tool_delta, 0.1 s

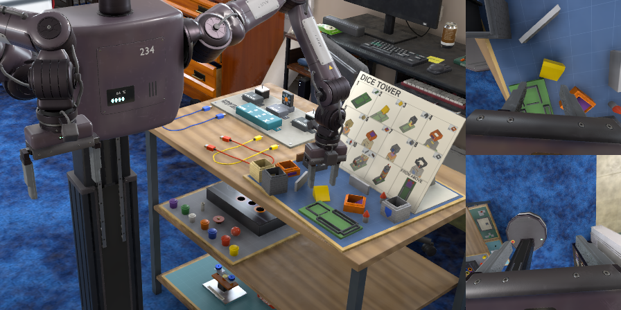R -297 650 1082, 0 100 0, -85 0 -53, 110. L 276 985 1670, -3 100 -1, 95 3 31, 57. Base. Camera 1861, 1 48 88, 100 -2 0

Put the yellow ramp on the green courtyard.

R500500500500500500500 L519512503497501516506 B500500500
